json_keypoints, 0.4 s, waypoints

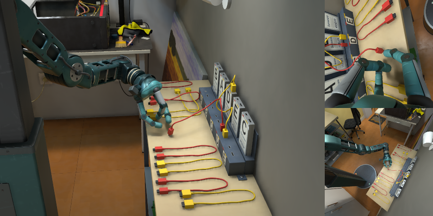R 280 -409 46, -53 -45 -72, 57 43 -70, 28, tips 0 22 124, 19 11 152, -19 11 153. Base. Camera -807 -291 688, 87 -9 -48, -10 -99 0
{"arm": {"points": [343.8, -355.1, 132.1, 266.3, -419.6, 62.9, 293.5, -399.0, 29.6], "thumb": [0.0, 22.2, 124.5], "index": [19.1, 11.0, 152.3], "middle": [-19.2, 11.1, 152.9]}, "base": [0.0, 0.0, 0.000]}

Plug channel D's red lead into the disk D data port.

{"arm": {"points": [324.6, -373.8, 121.9, 244.2, -433.9, 52.0, 271.9, -414.0, 19.1], "thumb": [0.0, 21.7, 123.9], "index": [19.1, 11.4, 152.5], "middle": [-19.6, 11.0, 152.0]}}
